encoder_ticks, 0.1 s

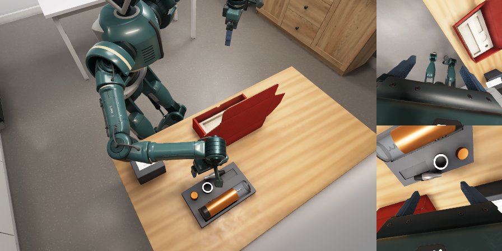R joints 65 56 -52 78 -100 106 -116, 495 -393 920, -9 10 -99, -72 -69 -1, 101. L joints 125 30 -98 92 -59 99 -118, 433 118 1145, 0 0 -100, 0 -100 0, 110. Torso joints 362. Base. Camera 547 -737 1730, -19 52 -83, 94 33 -1
2784,2680,1452,2933,909,3251,725,101,3475,2395,930,3093,1373,3176,701,110,362,0,0,2048

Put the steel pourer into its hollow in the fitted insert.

2800,2600,1438,2800,896,3238,725,101,3475,2395,931,3094,1374,3176,702,110,362,0,0,2048
